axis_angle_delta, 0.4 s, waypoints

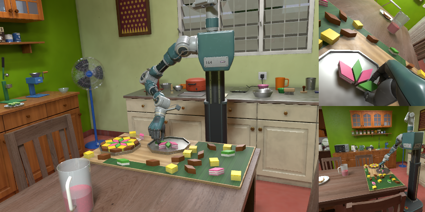R 344 -269 788, 1 6 -100, 98 -19 0, 12, tips 15 27 124, 15 65 125, 7 43 72, -10 41 63, -21 39 57. Base. Camera 1658 109 1302, -94 -27 -22, -26 96 -6

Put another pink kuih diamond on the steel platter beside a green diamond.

position: 0.0 0.1 1.0; gripper: 2.6; thumb: 0.0 -0.9 0.0; index: 0.0 1.1 0.0; middle: 0.0 0.0 0.1; ring: 0.0 0.0 0.2; little: 0.0 0.0 0.1
base: 0.0 0.0 0.0
